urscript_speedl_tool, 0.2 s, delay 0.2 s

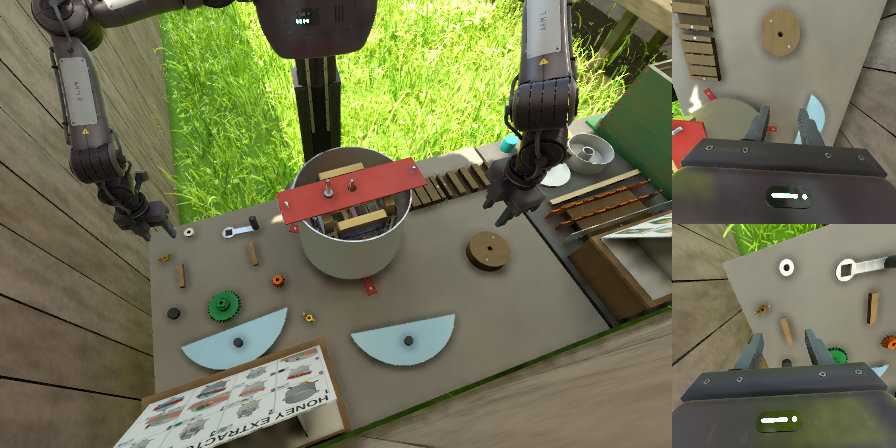R -491 787 459, 0 100 0, 99 0 13, 58. L 341 621 412, 0 100 1, 32 0 -95, 39. Base. Camera 945, -1 85 53, 100 1 0

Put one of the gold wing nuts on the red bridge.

speedl(in_tool([0.028, -0.080, 0.171, 0.00, -0.01, -0.39]), a=5) # right
rq_move(121) # right
speedl(in_tool([0.000, 0.000, 0.000, 0.00, 0.00, 0.00]), a=5) # left
rq_move(164) # left
set_base([0.000, 0.000, 0.00])
